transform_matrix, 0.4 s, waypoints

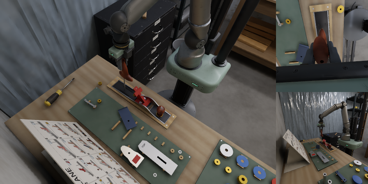R 425 -173 1020, 1 -1 -100, -100 2 -1, 26. Base. Camera 846 237 1639, -46 -34 -82, -62 78 3
matrix: -0.021 -1.000 0.007 0.425 -1.000 0.021 -0.005 -0.173 0.005 -0.007 -1.000 1.020; gripper: 0.026
base: 0.000 0.000 0.000

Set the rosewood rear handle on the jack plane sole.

matrix: -0.023 -1.000 0.007 0.425 -1.000 0.023 -0.005 -0.174 0.005 -0.007 -1.000 0.951; gripper: 0.000
